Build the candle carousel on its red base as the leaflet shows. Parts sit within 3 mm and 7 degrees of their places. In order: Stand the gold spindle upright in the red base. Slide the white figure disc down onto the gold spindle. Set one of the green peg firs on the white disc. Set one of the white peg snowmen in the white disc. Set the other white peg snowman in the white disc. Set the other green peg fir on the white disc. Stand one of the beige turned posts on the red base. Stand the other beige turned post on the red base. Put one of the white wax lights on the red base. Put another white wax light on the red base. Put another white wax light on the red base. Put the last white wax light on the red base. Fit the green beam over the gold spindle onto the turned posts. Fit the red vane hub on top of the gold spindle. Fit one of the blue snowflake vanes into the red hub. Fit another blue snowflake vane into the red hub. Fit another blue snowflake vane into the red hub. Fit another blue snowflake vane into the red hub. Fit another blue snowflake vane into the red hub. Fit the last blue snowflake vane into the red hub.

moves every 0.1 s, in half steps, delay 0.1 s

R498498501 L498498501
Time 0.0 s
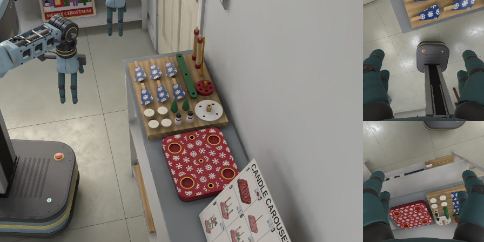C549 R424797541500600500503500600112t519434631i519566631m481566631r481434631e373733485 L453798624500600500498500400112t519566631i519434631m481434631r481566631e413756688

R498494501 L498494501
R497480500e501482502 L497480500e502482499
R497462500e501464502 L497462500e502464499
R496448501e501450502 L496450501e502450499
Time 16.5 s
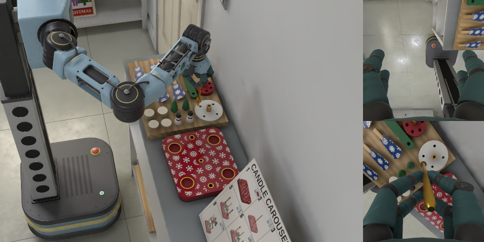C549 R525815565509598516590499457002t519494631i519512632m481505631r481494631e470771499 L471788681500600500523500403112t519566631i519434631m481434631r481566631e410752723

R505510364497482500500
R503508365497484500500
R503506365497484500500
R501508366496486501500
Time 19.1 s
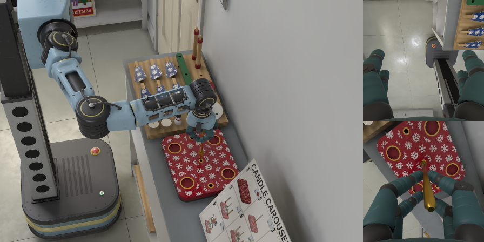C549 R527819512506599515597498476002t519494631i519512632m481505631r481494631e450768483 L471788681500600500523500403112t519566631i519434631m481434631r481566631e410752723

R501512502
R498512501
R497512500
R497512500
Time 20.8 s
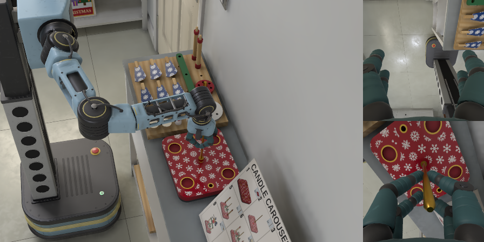C549 R527827512506599515597498476003t519493631i519512632m481505631r481493631e450769483 L471788681500600500523500403112t519566631i519434631m481434631r481566631e410752723

Rt500499500i500501500m500501500r500499500
Rt500497500i500503500m500503500r500497500
Rt500495500i500505500m500505500r500495500
Rt500483499i500515499m500516500r500486500
Rt500486499i500511499
Ri500505499r500490500
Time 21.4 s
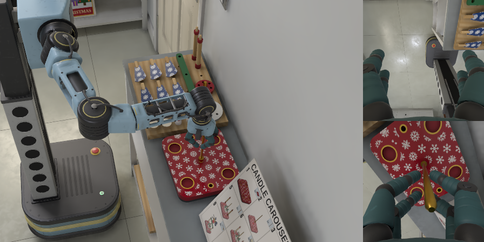C549 R527827512506599515597498476017t519486632i519519632m481512631r481487631e450769483 L471788681500600500523500403112t519566631i519434631m481434631r481566631e410752723

Rt500498500i500499500
hold
Rm500501500
hold
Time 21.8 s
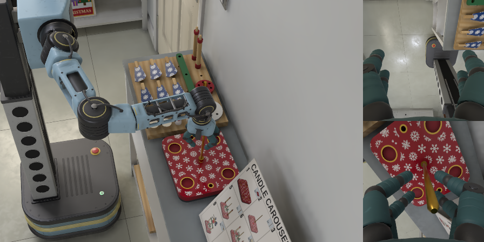C549 R527827512506599515597498476031t519477631i519524631m481522631r481478631e450769483 L471788681500600500523500403112t519566631i519434631m481434631r481566631e410752723

R498496501
R498484501
R498468501
R497436500
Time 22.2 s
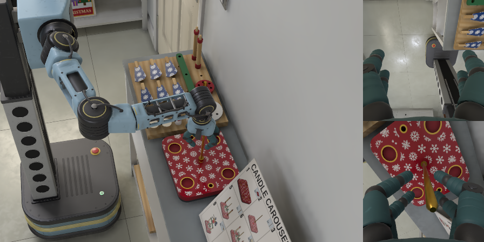C549 R527826512506599515597498476030t519477631i519523631m481523631r481477631e450769483 L471788681500600500523500403112t519566631i519434631m481434631r481566631e410752723

R497408500
R497388502500498500500
R498388507498496501500e519482508
R501410524494494502500e531484514
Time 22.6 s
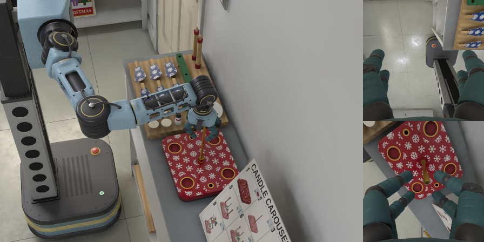C549 R527813512506599515597498476030t519477631i519523631m481523631r481477631e451767483 L471788681500600500523500403112t519566631i519434631m481434631r481566631e410752723

R507438545488490504500
R515474579480482503500
R519502608471472505500
R523524633461462505500
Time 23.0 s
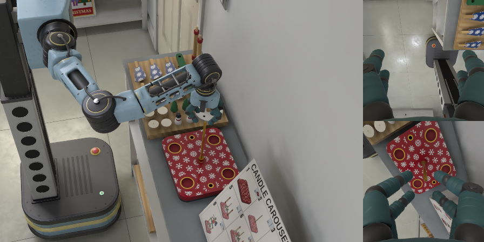C549 R529802518504599510598498482030t519477631i519523631m481523631r481477631e457765487 L471788681500600500523500403112t519566631i519434631m481434631r481566631e410752723

R525538649451452502500
R526542656445446497500
R524546660442442493500e591504634
R522552654442442489500e576510640
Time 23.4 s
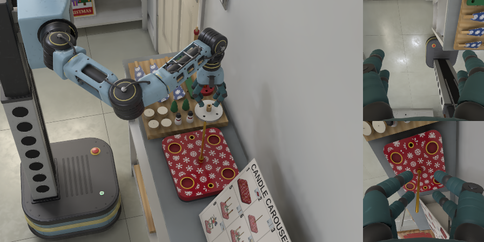C549 R533807541502599484600499508030t519477631i519523631m481523631r481477631e473767502 L472788681500600500523500403112t519566631i519434631m481434631r481566631e410752723

R517564642444444485500e559516638
R512588619450448480500e539528618
R508608590456452478500e522540596
R505620559464458479500e509546568
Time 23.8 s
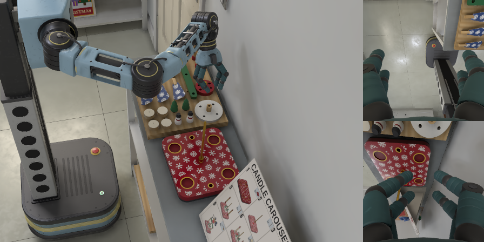C549 R537818564519588456592500539030t519477631i519523631m481523631r481477631e484770525 L471788682500600500523500403112t519566631i519434631m481434631r481566631e410752723

R499620536472466483500e501546547
R498598517483476488500
R496570505491486492500
R497540500496492495500
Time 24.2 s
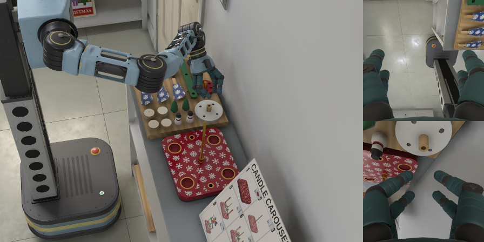C549 R538836573537576446582500557030t519477631i519523631m481523631r481477631e485777535 L471788682500600500523500403112t519566631i519434631m481434631r481566631e410752723

hold
hold
hold
hold
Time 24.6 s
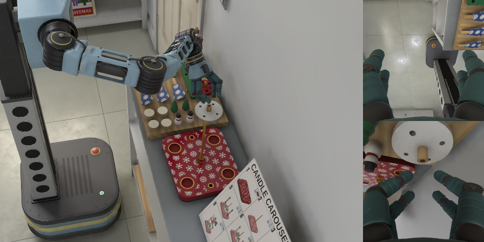C549 R538841573541574446580500560030t519477631i519523631m481523631r481477631e485779535 L471788682500600500523500403112t519566631i519434631m481434631r481566631e410752723

hold
hold
R499500496
hold
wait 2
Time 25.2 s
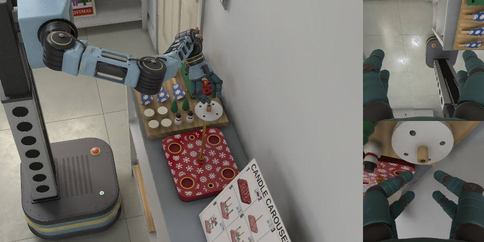C549 R538841573541574447580500560030t519477631i519523631m481523631r481477631e485779535 L471788682500600500523500403112t519566631i519434631m481434631r481566631e410752723

R498498497
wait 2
R502508493
R504520489
R504536489
R503546490501502502500
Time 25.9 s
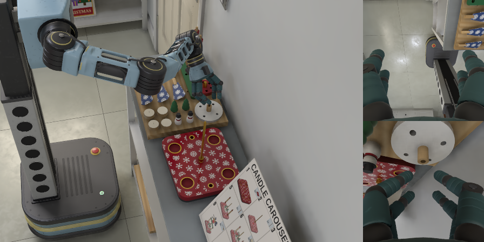C549 R539843572541574447580500560030t519477631i519523631m481523631r481477631e485780535 L471788682500600500523500403112t519566631i519434631m481434631r481566631e410752723

R501544494
R499536498
R499520498
hold
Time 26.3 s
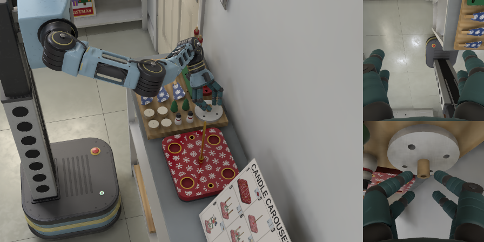C549 R539850571540575446580500559030t519477631i519523631m481523631r481477631e484783536 L471788682500600500523500403112t519566631i519434631m481434631r481566631e410752723

hold
hold
R497500500499498498500t500505500i500494500m500495500r500505500
hold
Rt500505500i500494500m500495500r500505500
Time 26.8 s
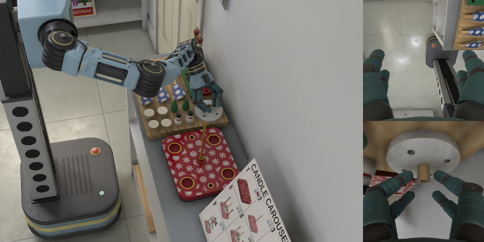C549 R539851571540574447580500560028t519478631i519522631m481522631r481478631e484784537 L471788682500600500523500403112t519566631i519434631m481434631r481566631e410752723

Rt500505500i500494500m500495500r500505500
Rt500505500i500494500m500495500r500505500
Rt500505500i500494500m500495500r500505500
Rt500499500i500500499m500495500r500505500
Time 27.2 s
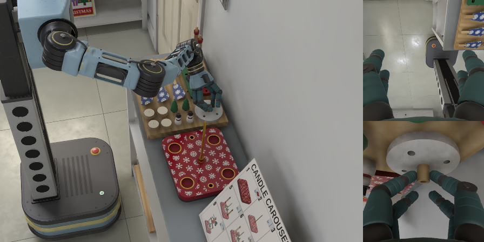C549 R539851571541574446580500560015t519484631i519516632m481516631r481484631e484784537 L471788682500600500523500403112t519566631i519434631m481434631r481566631e410752723

Ri500500499m500495500r500505500
Rm500495500r500505500
Rm500495500r500505500
Rt500501500m500495500r500505500
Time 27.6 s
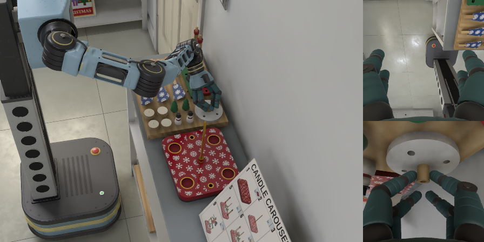C549 R539851571541574446580500560017t519483631i519516631m481510631r481490631e484784537 L471788682500600500523500403112t519566631i519434631m481434631r481566631e410752723

Rm500497500r500503500
Rt500505498i500493497m500495497r500505497
Rt500509497i500486495m500489494r500511494
R499500498t500511496i500483493m500485492r500514492
Rt500510496
Rt500510496r500514493
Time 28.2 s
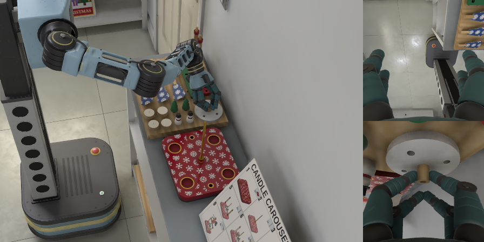C549 R539851571541574446580500560012t519485631i519514631m481506630r481494630e484784537 L471788682500600500523500403112t519566631i519434631m481434631r481566631e410752723

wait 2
R499486498
R498472497
R494446489
R489426476
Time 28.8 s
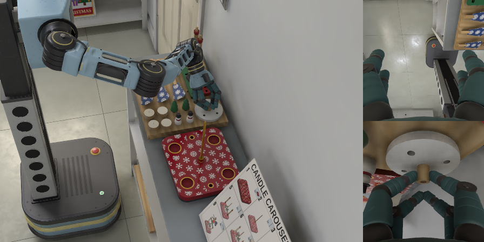C549 R539850571541574446580500560012t519486631i519514631m481506630r481495630e484783536 L471788682500600500523500403112t519566631i519434631m481434631r481566631e410752723

R477410453
R467408430498498501500e489448413
R457414410
R448420399
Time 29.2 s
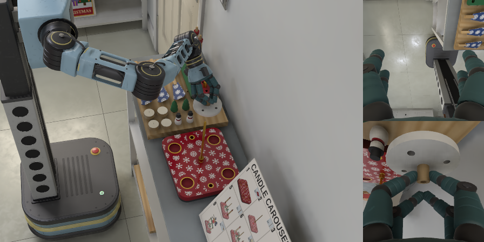C549 R536836565541574447579500561012t519486631i519514631m481506630r481495630e483777526 L471788682500600500523500403112t519566631i519434631m481434631r481566631e410752723

R440428395
R436430396500500500500
R433432398
R433430398498500501500
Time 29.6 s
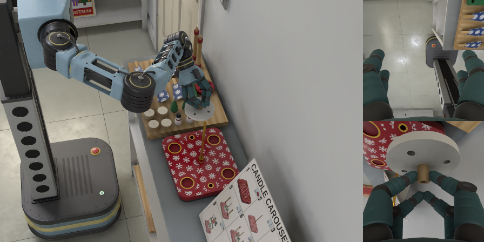C549 R528824548542574448579500562012t519486631i519514631m481506630r481495630e476770507 L471788682500600500523500403112t519566631i519434631m481434631r481566631e410752723

R436430398498500501500
R443428395498500501500
R455426391
R467428387
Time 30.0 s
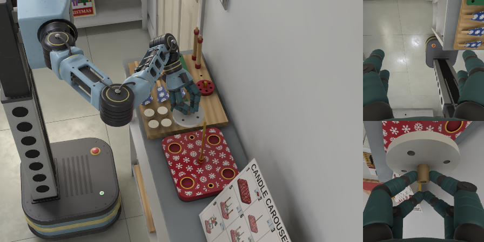C549 R518812532542574448578500563012t519486631i519514631m481506630r481495630e462766491 L471788681500600500523500403112t519566631i519434631m481434631r481566631e410752723

R478430389
R487438394
R493450415
R496466438
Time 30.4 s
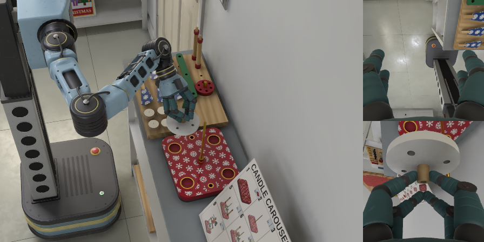C549 R514801513542575448578500563012t519486631i519514631m481506630r481495630e445764480 L471788681500600500523500403112t519566631i519434631m481434631r481566631e410752723

R499480466
hold
R498496494
hold
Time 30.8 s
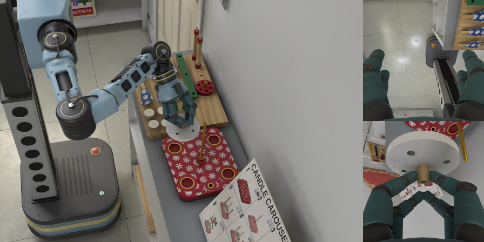C549 R513797505542574448578500563012t519486631i519514631m481506630r481495630e439763478 L471788681500600500523500403112t519566631i519434631m481434631r481566631e411752723

hold
hold
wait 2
R498500504
hold
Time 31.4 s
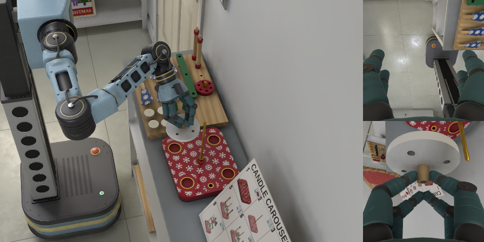C549 R513797505542574447578500562012t519486631i519514631m481506630r481495630e439763478 L471788681500600500523500403112t519566631i519434631m481434631r481566631e410752723

hold
hold
hold
R506498505
R518498511
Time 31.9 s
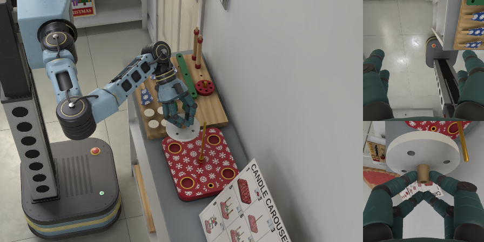C549 R514797505542574447578500562012t519486631i519514631m481506630r481495630e439763478 L471788681500600500523500403112t519566631i519434631m481434631r481566631e410752723

R540498523
R560498533499498498500
R573498540e572492536
R574500542500498497500e572490538
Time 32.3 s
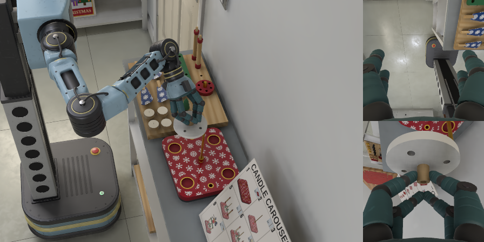C549 R521797509542574447578501562012t519486631i519514631m481506630r481495630e446763480 L471788681500600500523500403112t519566631i519434631m481434631r481566631e410752723

R558502534
R537508522
hold
hold
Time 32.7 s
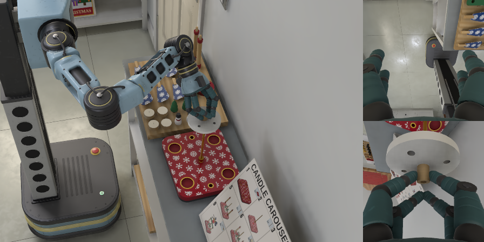C549 R530798514542574447578500563012t519486631i519514631m481506630r481495630e456762486 L472788681500600500523500403112t519566631i519434631m481434631r481566631e410752723

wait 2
R498498501
hold
R498498501
R498500501
R500502500
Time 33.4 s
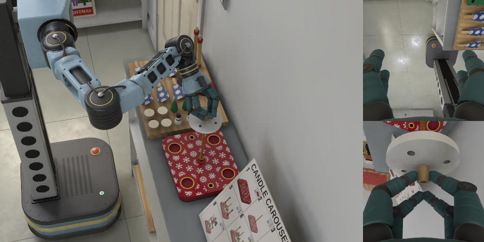C549 R531798515543574448578500563012t519486631i519514631m481506630r481495630e456762486 L471788681500600500523500403112t519566631i519434631m481434631r481566631e410752723

R500506500
R497510500
R497512500
R496514501
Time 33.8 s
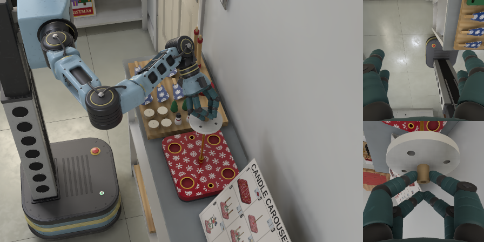C549 R531799515543574448578500563012t519486631i519514631m481506630r481495630e457762486 L471788681500600500523500403112t519566631i519434631m481434631r481566631e410752723

R497512500
R497512500
R497512500
R498510501
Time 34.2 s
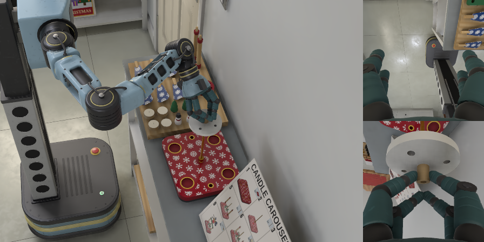C549 R531802515543574448578500563012t519486631i519514631m481506630r481495630e456763486 L471788681500600500523500403112t519566631i519434631m481434631r481566631e410752723

hold
hold
hold
hold
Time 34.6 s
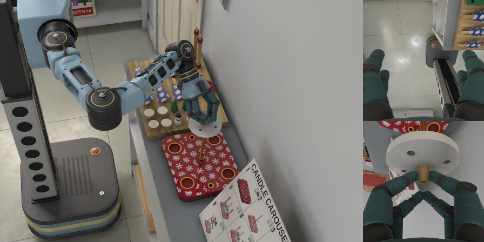C549 R531803515543574448578500563012t519486631i519514631m481506630r481495630e457763486 L471788681500600500523500403112t519566631i519434631m481434631r481566631e410752723

R497510500
R496524498
R496548498
R496566498
R494580499
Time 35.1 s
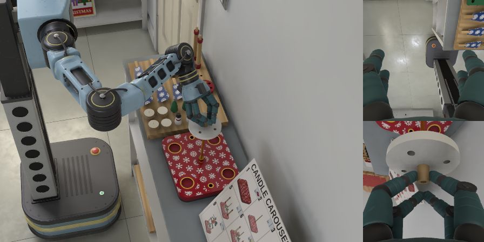C549 R531807514543574448578500563012t519486631i519514631m481506630r481495630e456764486 L471788681500600500523500403112t519566631i519434631m481434631r481566631e410752723

R494586499
R496588501
R497588500501500502500
R497588500
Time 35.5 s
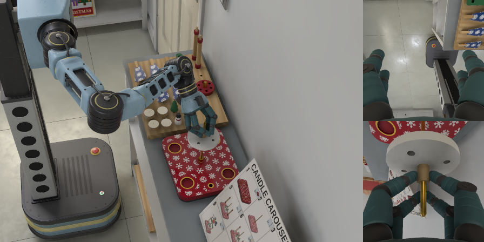C549 R531821514543574447578500563012t519486630i519514631m481506630r481495630e457767487 L471788681500600500523500403112t519566631i519434631m481434631r481566631e410752723

R497588500e518514514
R496584501e515518514
R496576501e516518515
R496560501
